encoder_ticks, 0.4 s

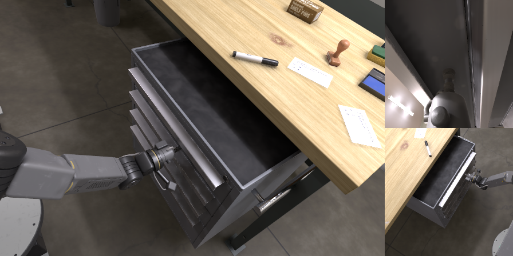R joints 60 93 39 77 118 51 -100, 673 -258 28, 100 0 0, 0 0 -100, 40. Torso joints 357. Camera 352 -565 651, 47 44 -77, 81 -55 18
2732,3105,2491,2924,3387,2632,909,40,357

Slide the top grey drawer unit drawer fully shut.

2724,3108,2492,2910,3388,2626,914,40,357
